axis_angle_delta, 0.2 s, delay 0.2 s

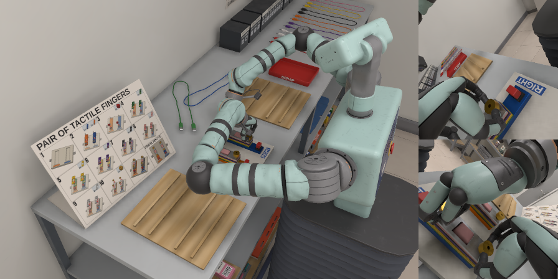R 474 -47 905, 0 0 -100, 2 100 0, 10, tips 14 23 91, 15 53 91, 6 38 53. L 394 -50 906, 0 -1 -100, 18 98 -1, 9, tips 21 -24 91, 15 -53 92, 6 -38 52. Base. Camera 11 926 1847, 36 -64 -68, -87 -50 1

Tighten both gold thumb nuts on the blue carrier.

right position: 0.0 0.1 0.0; rotation: -0.32 0.09 -0.94 0.1; gripper: 0.0; thumb: 0.2 0.8 -0.3; index: 0.1 -0.7 -0.3; middle: 0.0 0.0 0.0
left position: 0.0 0.0 0.0; rotation: -0.03 0.07 -1.00 0.5; gripper: 1.7; thumb: -0.1 0.6 0.0; index: -0.1 -0.6 0.0; middle: 0.0 0.0 0.0
base: 0.0 0.0 0.0
